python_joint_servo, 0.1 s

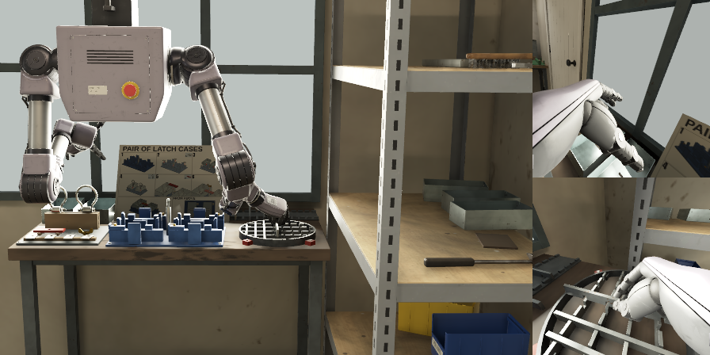R joints -40 19 107 -44 -55 138, 267 -463 53, 55 -8 -83, -1 -100 9, 0, tips 15 39 124, 21 54 125, 5 53 125, -12 43 55, -28 40 51. L joints -19 -1 140 157 55 -105, 450 200 256, 75 -25 -61, -46 -86 -22, 96, tips 15 12 123, 26 -105 124, 5 -106 125, -16 -106 122, -40 -102 103. Torso joints 543. Base. Camera -1845 -381 589, 98 -2 -18, -2 -100 1
right.servo_j([-0.702, 0.334, 1.876, -0.768, -0.960, 2.415])
right.gripper.move(0.000)
right.move_thumb(0.015, 0.039, 0.124)
right.move_index(0.021, 0.054, 0.125)
right.move_middle(0.005, 0.053, 0.125)
right.move_ring(-0.012, 0.043, 0.055)
right.move_little(-0.028, 0.040, 0.051)
left.servo_j([-0.337, -0.010, 2.442, 2.737, 0.957, -1.832])
left.gripper.move(0.096)
left.move_thumb(0.015, 0.012, 0.123)
left.move_index(0.026, -0.105, 0.124)
left.move_middle(0.005, -0.106, 0.125)
left.move_ring(-0.016, -0.106, 0.122)
left.move_little(-0.040, -0.102, 0.103)
torso.move(0.543)
base.move(0.000, 0.000, 0.000)

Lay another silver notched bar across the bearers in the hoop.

right.servo_j([-0.694, 0.317, 1.853, -0.796, -0.948, 2.426])
right.move_thumb(0.021, 0.078, 0.100)
right.move_index(0.019, 0.030, 0.112)
right.move_middle(0.005, 0.033, 0.112)
right.move_ring(-0.012, 0.042, 0.056)
right.move_little(-0.027, 0.039, 0.052)
